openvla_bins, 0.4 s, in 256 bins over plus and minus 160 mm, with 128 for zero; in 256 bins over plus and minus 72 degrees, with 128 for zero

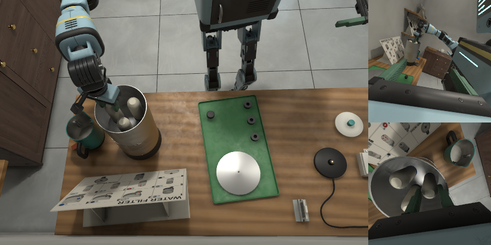R -245 -55 922, 5 37 93, -95 -28 16, 40. L 448 -346 836, -98 15 10, -12 -96 25, 110. Base. Camera 1148, -6 -36 -93

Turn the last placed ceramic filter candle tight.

128 128 128 133 158 203 70 128 128 128 128 128 128 255 128 128 128
